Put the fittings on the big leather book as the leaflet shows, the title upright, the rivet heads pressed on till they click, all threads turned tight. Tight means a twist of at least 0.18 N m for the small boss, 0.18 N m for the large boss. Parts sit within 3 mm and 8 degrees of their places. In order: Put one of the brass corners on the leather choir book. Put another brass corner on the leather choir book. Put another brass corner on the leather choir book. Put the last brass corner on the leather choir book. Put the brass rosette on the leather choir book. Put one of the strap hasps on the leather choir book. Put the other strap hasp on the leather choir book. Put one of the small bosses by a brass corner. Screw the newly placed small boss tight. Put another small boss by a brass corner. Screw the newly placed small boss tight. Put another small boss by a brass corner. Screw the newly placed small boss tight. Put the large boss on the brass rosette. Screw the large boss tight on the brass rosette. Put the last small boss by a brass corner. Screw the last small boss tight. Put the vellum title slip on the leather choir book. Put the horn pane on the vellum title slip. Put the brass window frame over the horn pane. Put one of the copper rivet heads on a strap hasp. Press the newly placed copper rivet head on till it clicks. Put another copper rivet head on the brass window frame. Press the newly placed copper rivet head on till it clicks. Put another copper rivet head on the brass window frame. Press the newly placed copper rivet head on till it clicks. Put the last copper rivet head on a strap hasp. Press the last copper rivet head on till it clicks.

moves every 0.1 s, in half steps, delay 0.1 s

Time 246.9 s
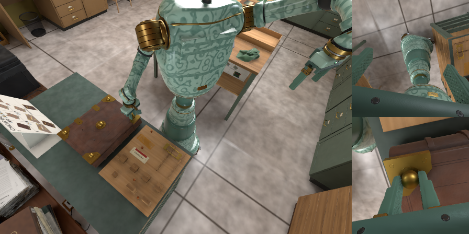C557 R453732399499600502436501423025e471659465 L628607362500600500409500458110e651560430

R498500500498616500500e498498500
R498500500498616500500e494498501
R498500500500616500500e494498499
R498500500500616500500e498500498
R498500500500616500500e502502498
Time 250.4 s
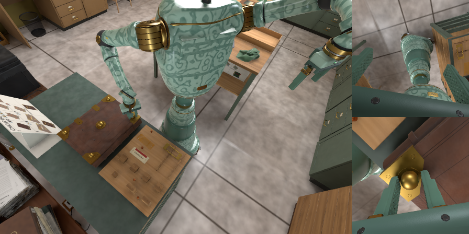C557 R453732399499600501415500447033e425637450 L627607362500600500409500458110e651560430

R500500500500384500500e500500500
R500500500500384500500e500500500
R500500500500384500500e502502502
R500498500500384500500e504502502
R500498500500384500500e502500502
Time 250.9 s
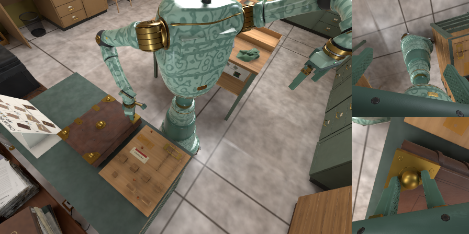C557 R453732399499600501508501400033e425637450 L628607362500600500409500458110e651560430

R498500500500384500500e502500502
R498500500500384500500e502502502
R500500498498384500500e502500502
R500500500498384500500e502500502
R500500500500388502500e500500502
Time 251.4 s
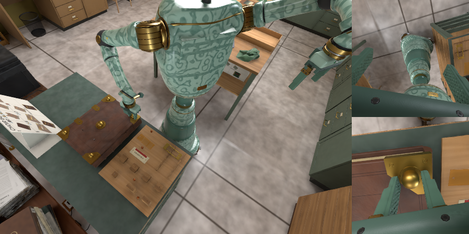C557 R453732398500600501587501451033e425637450 L628607362500600500409500458110e651560430

R500498500500416502500e502502500
R502498500500448500467e502500502
R500500500500476498500
hold
R498500500500500500500
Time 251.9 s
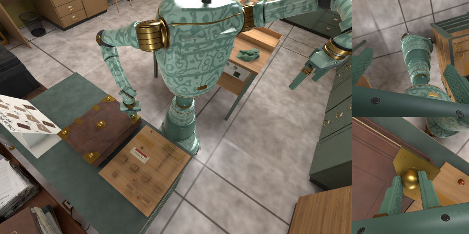C557 R453732398500600501599500515025e425637450 L628607362500600500409500458110e651560430

R498500500500508500500
R498500500500550500500e533520530
R498500500500592500500
R498500500500614500500e580544556
R496500500500618502500
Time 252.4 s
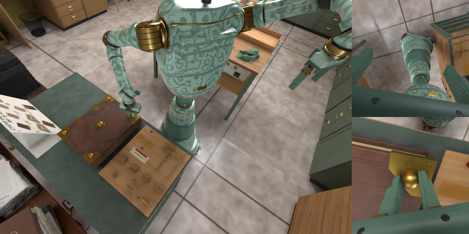C557 R453732398500600501596500470025e431640456 L628607362500600500409500458110e651560430

R496500500498616502500e590546539
R496500500498616502500
R496500500500616500500e594544521
R496500500500616500500
R496500500500616502500e595540501
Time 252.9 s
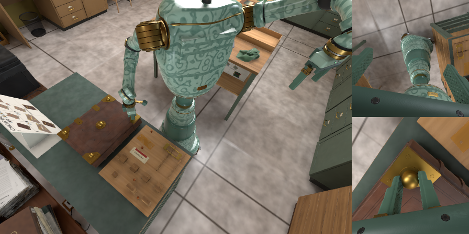C557 R453732399500600501518501402025e455652465 L628607362500600500409500458110e651560430

R496500500500616502500
R498500500500616500500e559524493
R498500500500616500500e519508496
R498500500500616500500e498500500
R498500500500616500500e492498501
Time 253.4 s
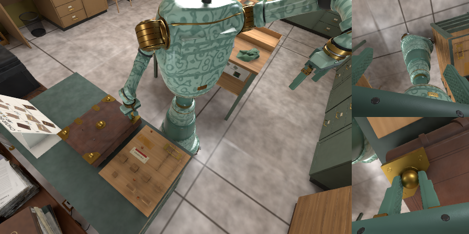C557 R453732399500600501421501439025e472659465 L628607362500600500409500458110e651560430

R498500500500616500500e492498501
R498500498500616500500e500502498
R498500498500616500500e504502498
R498502500500616500500e498500500
R498502500500616500500e494498501
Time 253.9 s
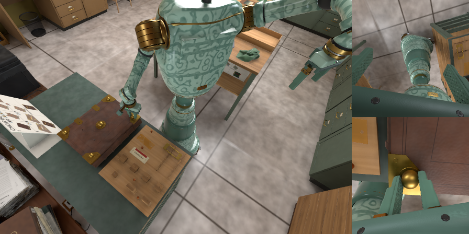C557 R453732399500600502409499541025e472659465 L628607362500600500409500458110e651560430

R498502500500616500500e492498501
R498502500500616500500e500500500
R498502500500616500500e504502500
R498502500500616500500e500500502
R498502500500610500500e494498501
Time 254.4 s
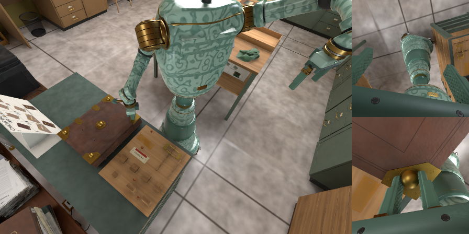C557 R453732399500600502484499599025e472659465 L628607362500600500409500458110e651560430

R498502500500584500500e492496503
R498502502500552500500
R498502502500524500500
hold
hold
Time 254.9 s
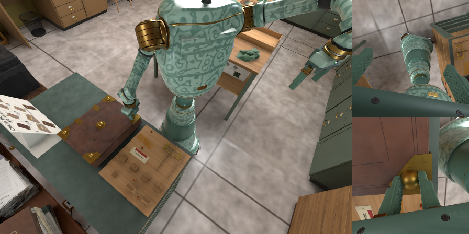C557 R453732399500600501548499588025e473660465 L628607362500600500409500458110e651560430

R498500502500500502510
R498500502500500502508
hold
hold
R500500500500490500500
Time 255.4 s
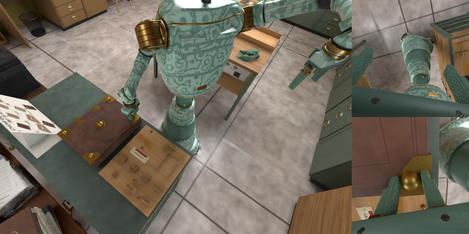C557 R453732399500600501548499587033e473660465 L628607362500600500409500458110e651560430

R500500498500450500500
R500500498500408500500
R500500500500388500500
R498500502500384498500
R500500502500384498500
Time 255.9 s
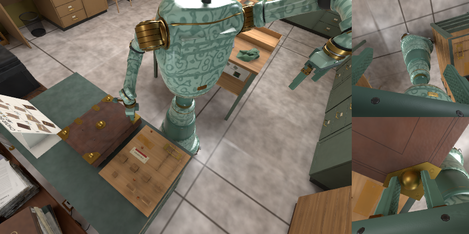C557 R453732399499600501482499598033e461655466 L627607362500600500409500458110e651560430

R500498500500384500500
R500498500500384500500
R500500500500384498500
R500500500500386498500
R500500500500386500500
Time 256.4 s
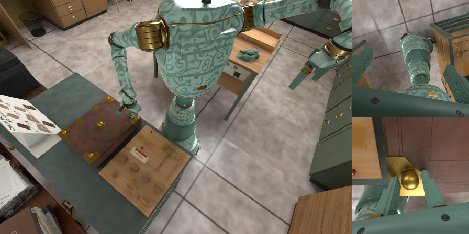C557 R453732399500600501405499530033e436643459 L628607362500600500409500458110e651560430

R500498500500384500500e441466451
R500498502500384500500e473482475
R500500502500384500500e495496493
R500500500500384500500e500500500
R500498500500384500500e502502500
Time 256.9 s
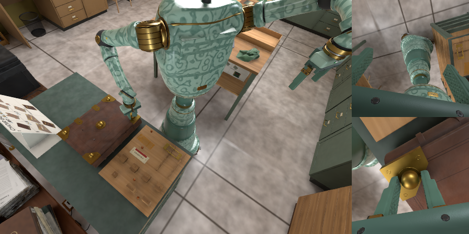C557 R453732399499600501429500429033e424636450 L628607362500600500409500458110e651560430

R500498500500384500500e500500500
R500500500500384500500e502502500
R500500500500384500500e502502502
R498500500500384502500e502502502
R498500500500384502500e502500502
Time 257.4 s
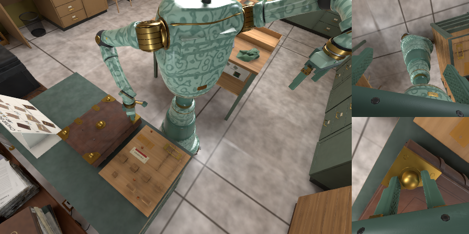C557 R453732399499600501529501404033e424637450 L628607362500600500409500458110e651560430

R500500500500384500500e502500502
R500500500500384500500e502500502
R500498498500384500500e500500502
R500498500500390500500e502500502
R500500500500416500500e502500502
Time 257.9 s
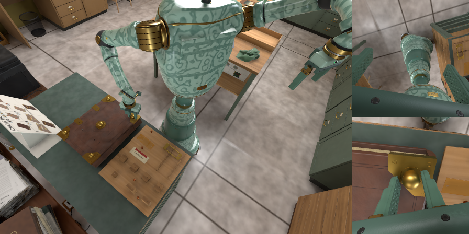C557 R453732398499600501598501481033e425637450 L628607362500600500409500458110e651560430

R500500500500448500467e502500502
R502500500500476500500
hold
hold
R498500500500508500500
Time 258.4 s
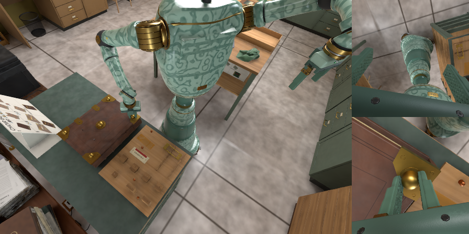C557 R453732398499600501599501515025e425637450 L628607362500600500409500458110e651559430

R498500500500548500500e531518530
R498500500498592500500
R496500500498614500500e578542555
R496500500500616500500
R496500500500616500500e588546538
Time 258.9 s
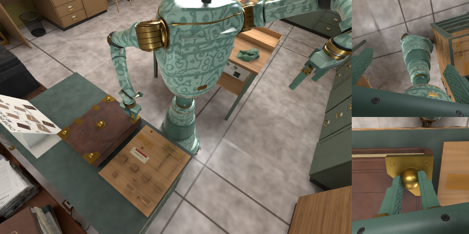C557 R453732398499600501586501450025e435643458 L628607362500600500409500458110e651559430

R496500500500616500500
R496500500500616502500e594544523
R496500500498616502500
R496500500498618502500e596540503
R496500500500616500500
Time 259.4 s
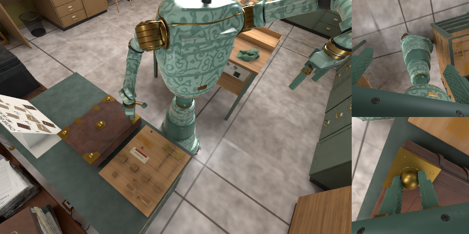C557 R453732399500600501496501400025e459654466 L628607362500600500409500458110e651560430

R496500500500616500500e559524493
R496500500500616500500e521508496
R496500500500616500500e498500500
R496500500500616500500e500502498
R496500500500616500500e502502498
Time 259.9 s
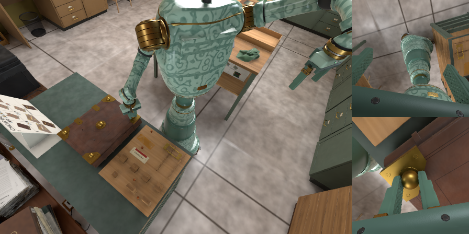C557 R453732399500600501410500457025e472659465 L628607362500600500409500458110e651560430

R496500500500616500500e496500500
R496500500500616500500e492498501
R496500500500612500500e492498501
R496500500500600500500e500500498
R496500500500586500500e500500500
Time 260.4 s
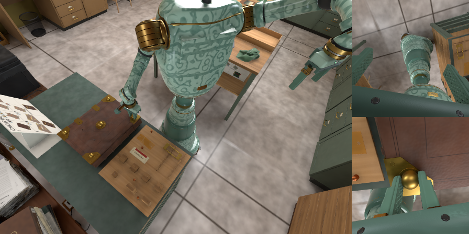C557 R453732399500600501419499558025e472659465 L628607362500600500409500458110e651560430

R498500500500578500500e496498502
R498500500500578500500e492498503
R498500500500578500500e500500500
R498500502500578500500e504500500
R500500500500578500500e502500500
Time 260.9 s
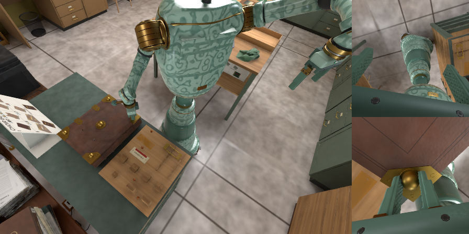C557 R453732399500600501472499596026e471659465 L628607362500600500409500458110e651560430

R500500500500578500500e502500500
R500500500500578500500e500500502
R500500500500574500500e500500502
R502500500500548500500
hold
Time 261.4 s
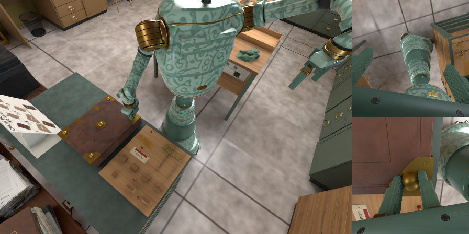C557 R453732399500600502541499591025e472659465 L628607362500600500409500458110e651560430

hold
hold
R500500500500506500500
R500500500500510500500
R500500500500510500500e496498502
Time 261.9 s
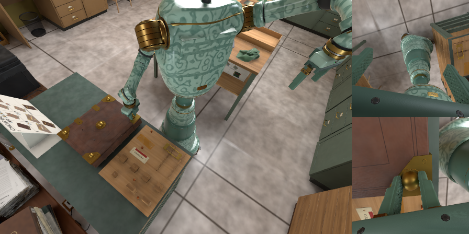C557 R453732399500600501549499587025e473660465 L627607362500600500409500458110e651560430

R500500500500510500500e485494504
R500500500500508500500e483494504
R500500500500506500500e486494502
hold
hold
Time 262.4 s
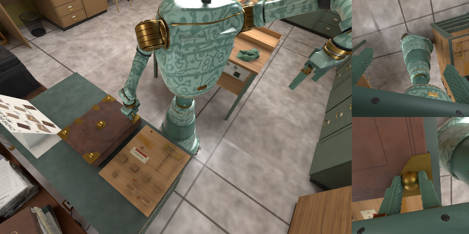C557 R453732399499600501555499583025e470659465 L628607362500600500409500458110e651560430

hold
R500500500500502500510
hold
hold
hold
R500484500
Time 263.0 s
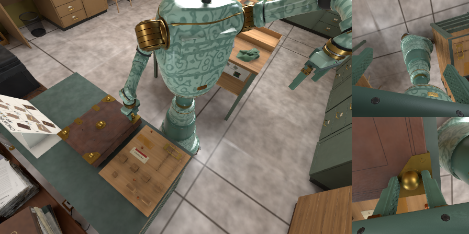C557 R453732399499600501556499583035e470659465 L628607362500600500409500458110e651560430

R500456500
R501428494
R506408483500498498500
R515422455500490498525e477524469
R527462423500478500500e484558428
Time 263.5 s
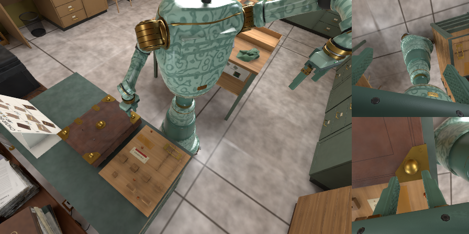C557 R454718397500600501556499583035e468657466 L628607362500600500409500458110e651560430

R534502399500480500500e489572402
R534534395500496500500e518572393
R532552401500510500500e563568395
R535558407500516500500e574556400
R537560410500516500500e555538408
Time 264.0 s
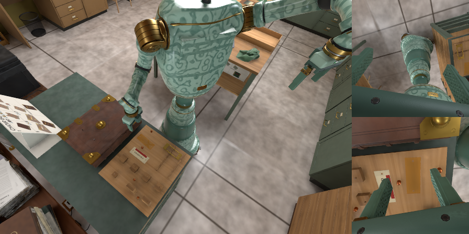C557 R462720372500600501549499587060e472674442 L627607362500600500409500458110e651560430

R535562407500514500500e536526412
R531564407e536518412
R531562409498504502500e534512413
R530554419e517506425
R523544436
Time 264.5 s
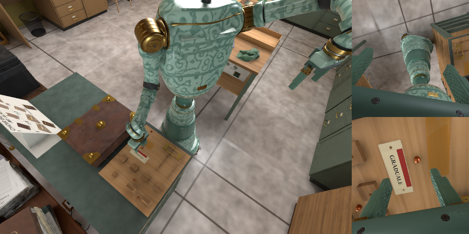C557 R471738348501600503557498582060e483681417 L627607362500600500409500458110e651560430

R515528459
R506512485
hold
R500500502
hold
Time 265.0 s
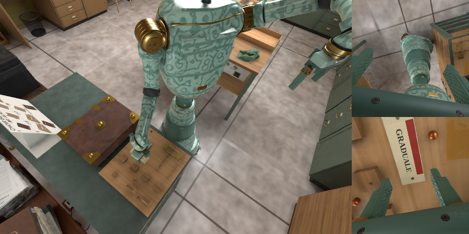C557 R475744338500600502558499582060e483681408 L628607362500600500409500458110e651560430

R493508505500502500492
R478520516
R474528519
R480530514
R491528509
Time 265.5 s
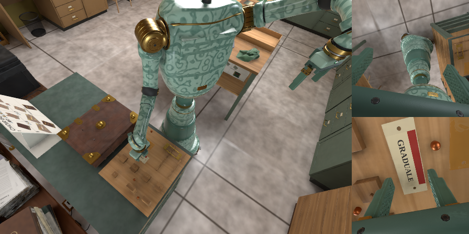C557 R472747340500600502558499581052e481681410 L628607362500600500409500458110e651560430

R498518504
R500508500498500500460
R500502500498500500460
R500502500500500500460
R498504500500500500490
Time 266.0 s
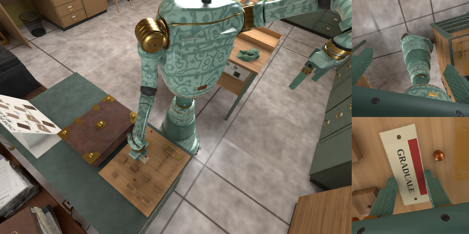C557 R470752342500600501558500581043e479681411 L628607362500600500409500458110e651560430

R498504500500500500490
R498504500500500500490
hold
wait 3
R496478502500480500500
R492452503500456500500e477498511
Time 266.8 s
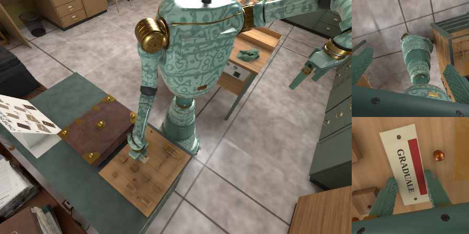C557 R470752342500600501558499581043e479681411 L628607362500600500409500458110e651560430

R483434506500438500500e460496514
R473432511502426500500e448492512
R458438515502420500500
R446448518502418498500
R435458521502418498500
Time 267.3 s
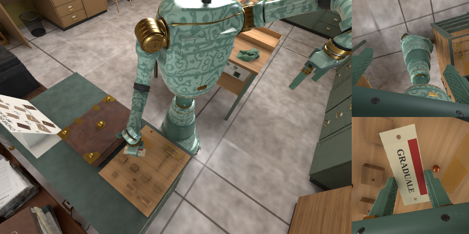C557 R465738343499600501512499599043e468680415 L628607362500600500409500458110e651560430

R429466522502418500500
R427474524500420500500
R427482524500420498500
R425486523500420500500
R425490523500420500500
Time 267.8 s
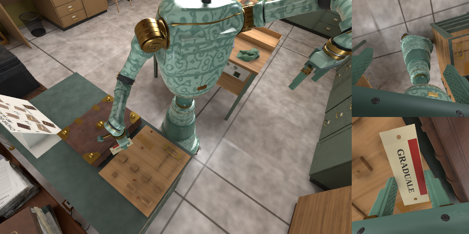C557 R445728350500600501434499575043e446671420 L628607362500600500409500458110e651560430

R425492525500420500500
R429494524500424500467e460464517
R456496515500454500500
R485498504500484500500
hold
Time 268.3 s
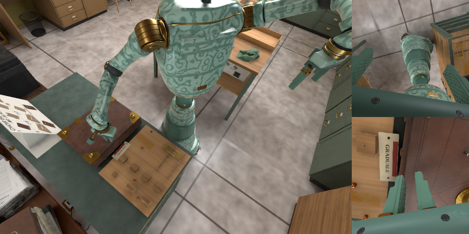C557 R428726355501600501402500520001e434661425 L627607362500600500409500458110e651559430

hold
R526502501500508500500
R554510500500516500500
R575528499500524500500
R581550499500532500500
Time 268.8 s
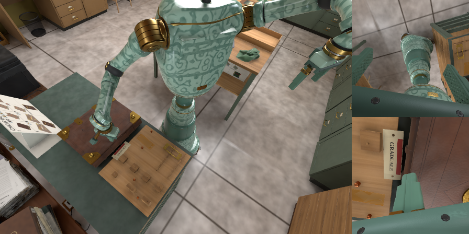C557 R431727355500600502403500523000e435663425 L627607362500600500409500458110e651559430

R561576499500534500500
R532590500500530500500
R514578500500524500500
R504554500498516502500
R500532502498508502500
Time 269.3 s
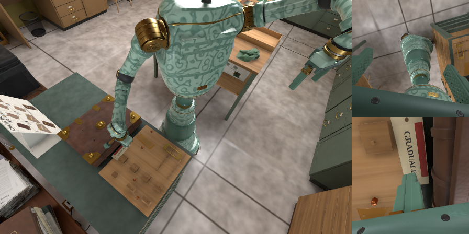C557 R446746355500600502413499550000e448671423 L628607362500600500409500458110e651559430

R500516502
R500510500
R500508500
R505506507500504500500
R512504516500508500500
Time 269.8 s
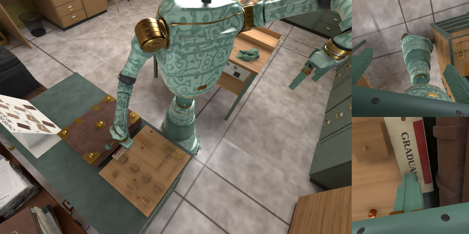C557 R446751355500600501415499553000e450672422 L628607362500600500409500458110e651559430

R520504520500510500500
R524504521500512500500
R524504515500518498500
R525504511502522498500
R528504505502528498500
